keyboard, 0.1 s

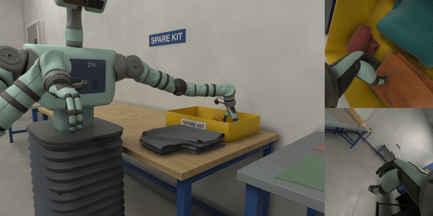R -199 128 519, 17 95 -26, 51 -31 -80, 37, tips 13 14 104, 17 64 105, 3 64 105. L 379 313 1343, -22 82 54, -64 -53 55, 30, tips 13 -18 104, 18 -61 105, 3 -61 105. Base. Camera 349, 0 16 99, 100 0 0

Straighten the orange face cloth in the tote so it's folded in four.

L> r2 s1 x1
